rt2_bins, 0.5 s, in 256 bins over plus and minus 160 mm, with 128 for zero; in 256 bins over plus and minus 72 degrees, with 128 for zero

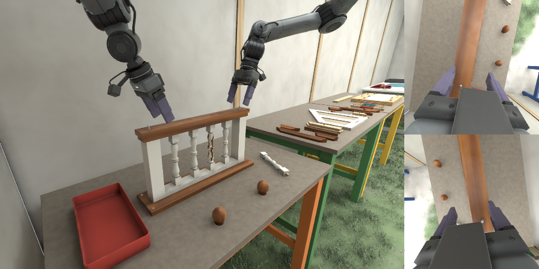R 421 -93 309, 0 40 -91, 100 0 0, 74. L 421 252 309, 0 -40 -92, -100 0 0, 74. Base. Camera -111 524 451, 74 -59 -33, -63 -78 -2

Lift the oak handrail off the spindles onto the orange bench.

0 142 126 127 130 128 128 55 143 130 127 126 128 128 55 128 128 128
